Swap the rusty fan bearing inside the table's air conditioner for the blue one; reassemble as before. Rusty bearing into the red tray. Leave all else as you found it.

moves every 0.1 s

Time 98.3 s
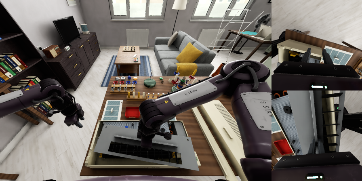C545 R517640289499600500480500402008e581542302 L418637316500600500488500599039e375551260 E500545

R548498514500518499500 L502499499500521500500
R546499514500518499500e546497476 L500499498500511500500
R545498514500518500500e542497472
R545498513500518500500e540499469
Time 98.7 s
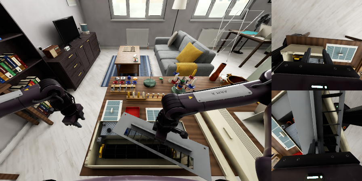C545 R537641295500600500454500411008e602542291 L418637315500600500502500600039e374551259 E500545

R545499513500518499500
R546500513500518499500
R545499514500518500500 L501499499
R545499514500518500500
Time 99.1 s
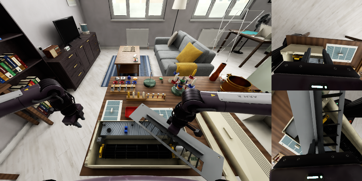C545 R557641301500600500431499427008e617543275 L417637315500600500502500600039e374550259 E500545

R545498514500518499500
R544498513500518499500
R544499514500518500500
R545499514500518500500e510503478
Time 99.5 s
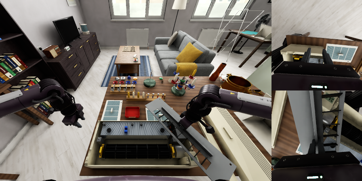C545 R577641307500600499414499449008e626546261 L417637315500600500502500600039e374551259 E500545

R546499514501518500500e507502481
R545500514501518499500
R545502514500518499500
R545505514500518500500
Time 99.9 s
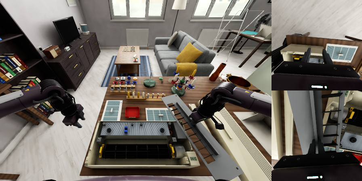C545 R597642314500600499403500475008e629548253 L417638315500600500502500600039e374551260 E500545

R545510514500517500500
R540519512500515499500
R533528510500513499500
R521539507501509500500
